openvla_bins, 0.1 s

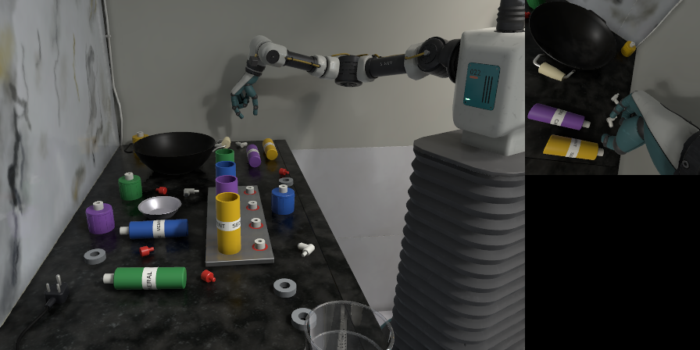R -50 -214 1503, 27 91 30, -95 20 24, 21, tips 15 22 125, 15 72 125, 6 44 74, -10 40 67, -21 39 59. Base. Camera 503, 0 -93 -37

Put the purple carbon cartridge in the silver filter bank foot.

127 139 132 116 124 118 55 128 128 128 128 128 128 128 128 128 128 128 128 128 128 128 128 128 128
